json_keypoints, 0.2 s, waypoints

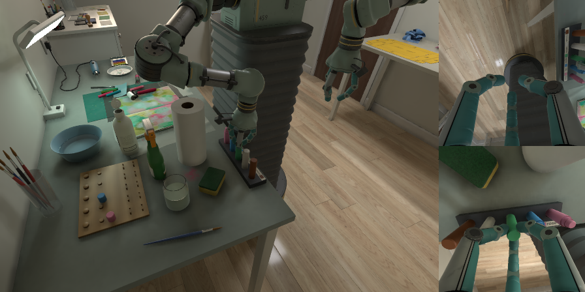R 341 -235 92, -6 -6 -100, -81 59 2, 15, tips 0 -14 144, 16 7 145, -11 11 144. L 428 44 270, -1 0 -100, 24 -97 0, 28, tips 0 22 147, 19 -11 147, -19 -11 146. Base. Camera 936 -566 648, -71 30 -64, 39 92 0
{"right": {"points": [348.8, -227.6, 211.2, 355.4, -245.2, 91.4, 327.1, -224.3, 91.9], "thumb": [0.0, -13.8, 144.2], "index": [16.4, 7.3, 144.8], "middle": [-10.6, 10.5, 144.1]}, "left": {"points": [429.2, 43.4, 390.0, 434.1, 20.6, 269.9, 422.6, 66.9, 270.1], "thumb": [0.0, 21.8, 147.0], "index": [19.4, -11.0, 146.8], "middle": [-18.5, -10.7, 146.4]}, "base": [0.0, 0.0, 0.000]}

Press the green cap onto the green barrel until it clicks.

{"right": {"points": [347.7, -229.2, 213.6, 347.8, -242.2, 93.9, 331.7, -230.4, 94.3], "thumb": [0.0, -4.8, 140.2], "index": [4.4, 1.3, 138.8], "middle": [0.4, 2.5, 138.1]}, "left": {"points": [429.3, 42.8, 390.3, 434.3, 19.9, 270.2, 422.8, 66.4, 270.4], "index": [20.2, -10.8, 146.1], "middle": [-18.6, -10.8, 146.3]}, "base": [-0.1, 0.0, 0.000]}
